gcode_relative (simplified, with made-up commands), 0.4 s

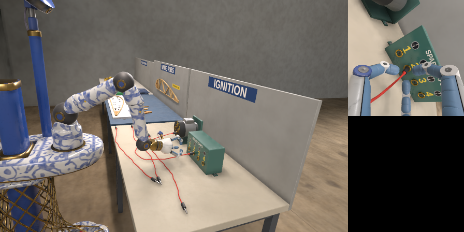R 654 -88 89, 94 21 -28, 32 -82 46, 30, tips 0 -23 132, 19 11 132, -20 12 132. Base. Camera 198 -1091 625, 35 89 -30, 93 -35 7

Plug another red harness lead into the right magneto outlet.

G91 G1 X-20.2 Y56.0 Z4.3 A-1.6 B6.2 C14.6 S30.1
